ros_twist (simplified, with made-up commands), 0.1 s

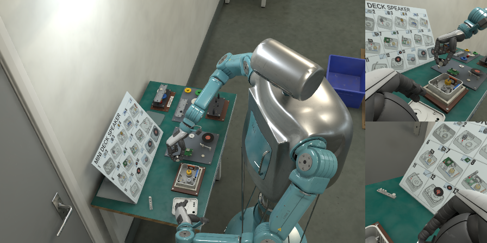R 393 -225 888, 4 44 -90, 99 -11 -1, 5, tips 16 32 124, 16 60 125, 7 45 63. L 390 78 927, -64 -38 -67, -51 86 0, 96, tips 15 12 123, 21 -106 124, 4 -106 125. Base. Camera 556 856 2367, -12 -65 -75, -97 25 -6

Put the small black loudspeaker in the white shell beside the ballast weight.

right_twist: {linear: {x: -0.003, y: 0.045, z: 0.004}, angular: {x: 0.05, y: -0.04, z: 0.74}}
right_gripper: {position: 0.000}
right_thumb: {thumb_x: 0.000, thumb_y: 0.000, thumb_z: 0.000}
right_index: {index_x: 0.000, index_y: 0.000, index_z: 0.000}
right_middle: {middle_x: 0.000, middle_y: 0.000, middle_z: 0.000}
left_twist: {linear: {x: 0.000, y: 0.000, z: 0.000}, angular: {x: 0.00, y: 0.00, z: 0.00}}
left_gripper: {position: 0.096}
left_thumb: {thumb_x: 0.000, thumb_y: 0.000, thumb_z: 0.000}
left_index: {index_x: 0.000, index_y: 0.000, index_z: 0.000}
left_middle: {middle_x: 0.000, middle_y: 0.000, middle_z: 0.000}
cmd_vel: {linear: {x: 0.000, y: 0.000}, angular: {z: 0.00}}
